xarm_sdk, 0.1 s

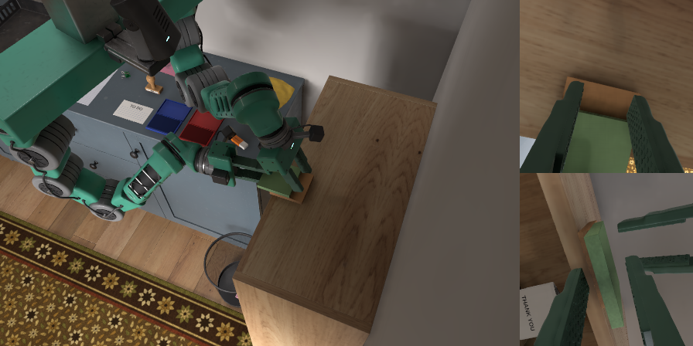R 518 3 1165, 94 35 1, -1 0 100, 34. L 590 19 1188, 41 10 -91, 24 -97 0, 40. Base. Camera 866 -420 2010, -37 41 -84, 79 61 -6
right.set_servo_cartesian([517.8, 3.4, 1165.3, 89.7, 0.1, 110.4])
right.set_gripper_position(277)
left.set_servo_cartesian([589.8, 18.7, 1187.7, -179.9, -24.8, 13.9])
left.set_gripper_position(325)
base.move(0.0, 0.0, 0.0)

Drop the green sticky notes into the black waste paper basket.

right.set_servo_cartesian([522.8, 4.8, 1164.9, 89.7, 0.1, 110.4])
right.set_gripper_position(0)
left.set_servo_cartesian([589.6, 19.4, 1190.7, -179.9, -24.9, 13.9])
base.move(0.0, -0.1, 0.0)
